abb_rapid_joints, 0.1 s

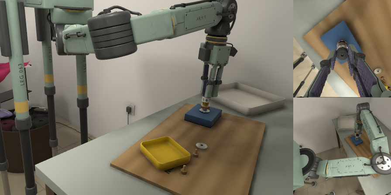R joints 31 98 -77 106 101 -100 -163, 663 184 110, 0 0 -100, 86 -50 0, 26. Torso joints 591. Base. Camera 917 -552 348, -52 78 -35, 82 58 7
MoveAbsJ [30.6,98.0,-77.2,105.7,101.2,-100.3,-162.8], vmax, fine, tool0;
g_MoveTo 26.1;
Set_torso [590.7];
Set_base [0.0,0.0,0.0];

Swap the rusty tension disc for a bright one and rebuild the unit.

MoveAbsJ [31.0,99.2,-78.3,105.8,102.0,-98.7,-145.5], vmax, fine, tool0;
g_MoveTo 38.3;
Set_base [-0.2,0.0,0.0];
